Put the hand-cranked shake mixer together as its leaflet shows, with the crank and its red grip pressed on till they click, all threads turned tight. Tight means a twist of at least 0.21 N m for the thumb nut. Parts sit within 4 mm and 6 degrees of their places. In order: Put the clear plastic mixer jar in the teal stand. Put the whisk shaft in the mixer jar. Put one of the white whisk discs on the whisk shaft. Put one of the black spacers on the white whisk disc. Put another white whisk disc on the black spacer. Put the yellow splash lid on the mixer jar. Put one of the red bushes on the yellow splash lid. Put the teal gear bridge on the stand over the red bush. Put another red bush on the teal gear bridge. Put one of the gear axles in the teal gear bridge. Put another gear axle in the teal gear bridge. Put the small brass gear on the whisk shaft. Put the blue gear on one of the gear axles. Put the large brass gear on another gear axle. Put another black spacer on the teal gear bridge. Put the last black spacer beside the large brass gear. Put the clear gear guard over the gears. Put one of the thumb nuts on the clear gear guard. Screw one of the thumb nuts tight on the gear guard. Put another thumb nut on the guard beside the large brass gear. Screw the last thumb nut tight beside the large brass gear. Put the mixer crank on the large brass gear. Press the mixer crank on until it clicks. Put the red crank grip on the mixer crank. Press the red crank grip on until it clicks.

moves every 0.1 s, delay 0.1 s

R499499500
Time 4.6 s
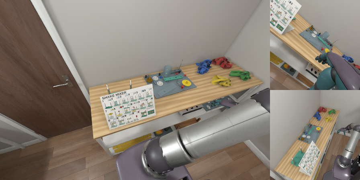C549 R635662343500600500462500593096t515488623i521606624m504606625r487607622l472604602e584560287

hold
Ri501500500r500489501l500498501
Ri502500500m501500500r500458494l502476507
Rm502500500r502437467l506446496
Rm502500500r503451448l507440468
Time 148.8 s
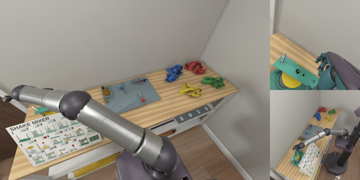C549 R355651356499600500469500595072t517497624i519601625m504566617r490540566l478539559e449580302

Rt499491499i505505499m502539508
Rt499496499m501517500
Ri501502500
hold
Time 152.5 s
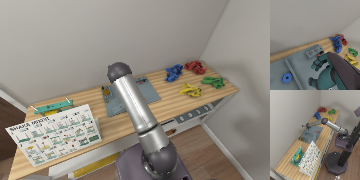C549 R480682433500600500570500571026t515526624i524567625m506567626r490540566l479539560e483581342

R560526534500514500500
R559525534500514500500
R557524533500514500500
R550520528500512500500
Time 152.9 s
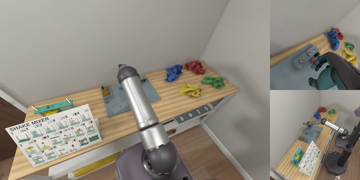C549 R499690445500600500580500559026t515526624i524567625m506567626r490540566l479539560e492595351

R541515522500509500500
R526509514501506500500
R514504506
hold
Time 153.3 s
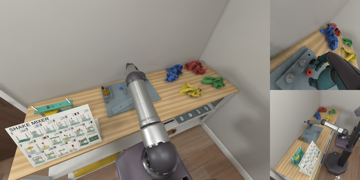C549 R510695452500600500586500551026t515526624i524567625m506567626r490540566l479539560e498605355

hold
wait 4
R500499499
R499499500
hold
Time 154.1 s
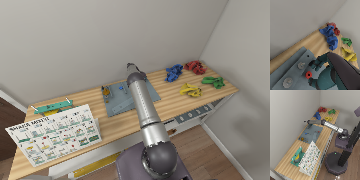C549 R511695452500600500586500550026t515526624i524567625m506567626r490540566l479539560e498605355

hold
hold
hold
R501506498
R501512498499500500500
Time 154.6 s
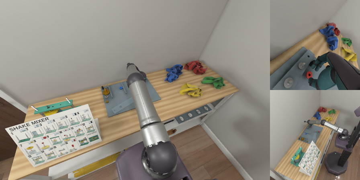C549 R511695452500600500586500550026t515526624i524567625m506567626r490540566l479539560e498605356

R501517498
R501517499
R501513499
R501509499t500506500i500495500m500494500
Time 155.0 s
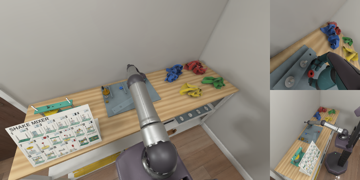C549 R511700452500600499586500550026t515526624i524567625m506567626r490540566l479539560e498610356

R501505499
Rt500505500i500495500m500494500
Rt500501500i500499500m500499500
R500501499t500506498i500498499m500497498r500500499l500500499
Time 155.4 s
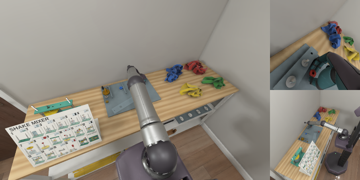C549 R511702452500600499586500550018t515529625i524563626m506562626r490540566l479539560e499611356

Rt501511497i499496499m500496498r500500497l500500497
Rt501513496i499494498m500495497l501500497
Rm500495498r500500497
Rm500494498r500500497l501501498
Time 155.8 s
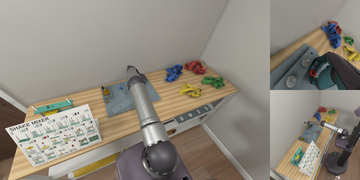C549 R511702452500600499586500550016t515531624i524563625m506562625r490540562l479539556e498611356

Rl501500498
R501498499r500500497l500500498
R501493499l500500498
R500485499r500501497l500500498
R500477499t501508498i499496499m500496499l500501498
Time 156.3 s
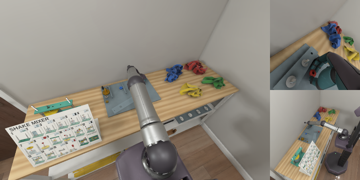C549 R511701452500600499586500550016t515531624i524563625m507562625r490540559l479540553e498610356

R500472498r500501498
R501478498r500501499l500501499
Rl500501499
hold
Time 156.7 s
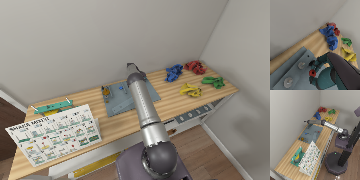C549 R511694452500600499586500550017t516531624i524563625m507562626r490542557l478541552e498605356

Rm499496498r499501499
hold
hold
R487496492500496500500
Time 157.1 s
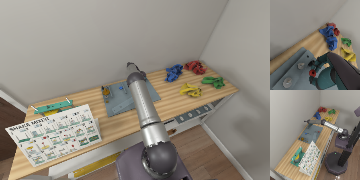C549 R511693452500600499586500550016t516531624i524563625m506562625r490542556l478542551e498604355

R473492485500491500500
R455487477500486500500e477464484
R444485472500482500500e474460480
R436484469500480500500
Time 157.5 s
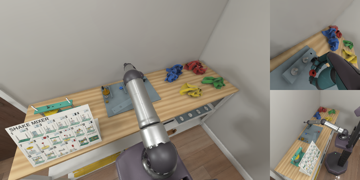C549 R500691447500600499580500561016t516531624i524563625m506562625r490542556l478542551e492595351

R432483468500479500500
R431483468500479500500
R431483468500479500500
R432483468500479500500
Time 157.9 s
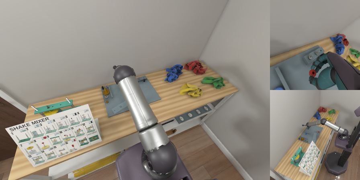C549 R478686437501600500564500577016t516531624i524563625m506562625r490542556l478542551e483584343

R432483468500479500500
R432482468500479500500e482480477
R431482468500479501500
R432483468499479501500
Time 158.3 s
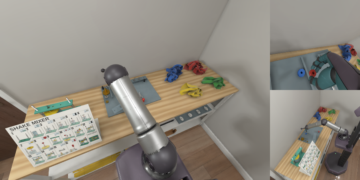C549 R457680427501600500544500590016t516531624i524563625m506562625r490542556l478542551e476577335

R432483468500479501500
R432483468500479500500
R432482467500479500500
R433482467500479500500
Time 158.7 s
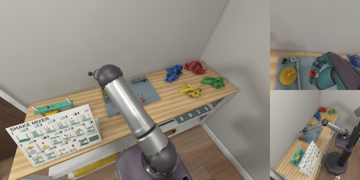C549 R435675417501600500523500597016t516531624i524563625m506562625r490542556l478542551e472573328

R433482466500479501500t499508498i500495499
R433482466500479501500e490498488
R433483465500479501500e491500490
R434482465500479500500e490502491
